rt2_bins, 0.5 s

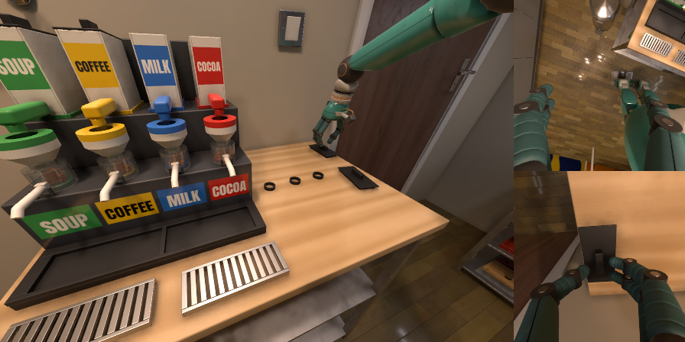R 502 -633 47, 16 -5 -99, 31 95 0, 28, tips 0 -23 146, 12 22 147, -12 22 147. L 266 339 361, 0 0 -100, 0 -100 0, 126, tips 0 75 145, 12 -74 147, -12 -74 147. Base. Head -38 31. Camera 179 -55 285, 67 -52 -52, -61 -79 0

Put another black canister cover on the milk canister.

0 128 128 116 128 128 128 199 128 128 128 128 128 128 128 128 128 128 128 128 128 128 128 0 128 128 128 128 128 128 128 128 128 128 128 128 128 128
